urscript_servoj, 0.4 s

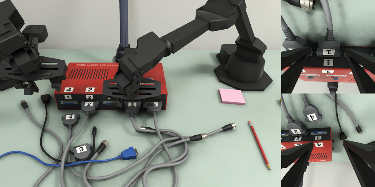R joints 38 21 86 17 96 -144, 319 -195 122, -48 0 -88, 0 -100 -1, 56. L joints 52 46 55 22 96 -130, 305 37 55, -47 0 -88, -2 -100 1, 63. Camera 833 50 480, -81 2 -59, 1 100 1
servoj([0.6560, 0.3653, 1.4978, 0.3035, 1.6810, -2.5172]) # right
rq_move(39) # right
servoj([0.9049, 0.8021, 0.9673, 0.3766, 1.6835, -2.2771]) # left
rq_move(12) # left

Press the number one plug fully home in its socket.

servoj([0.8799, 0.8127, 0.7554, 0.3932, 1.8696, -2.2026]) # left
rq_move(10) # left
